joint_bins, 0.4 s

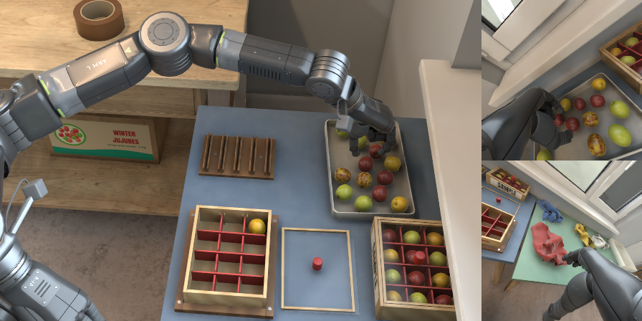R joints 127 29 -65 127 -95 115 -82, 429 -75 187, 0 0 -100, 100 -9 0, 96, tips 15 -12 123, 21 106 124, 4 106 125, -13 107 122, -28 104 102. L joints -50 132 58 48 96 -53 25, 730 526 62, 0 0 -100, -91 -41 0, 22, tips 15 -21 125, 15 -73 126, 6 -43 74, -10 -40 66, -22 -39 59. Torso joints 85. Camera 801 -382 1034, -24 61 -76, 93 36 0

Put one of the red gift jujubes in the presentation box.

128 128 128 128 128 128 128 255 128 128 128 128 128 128 128 128 128 128 128 128 128 128 128 127 128 128 129 127 129 130 57 128 128 128 128 128 128 128 128 128 128 128 128 128 128 128 128
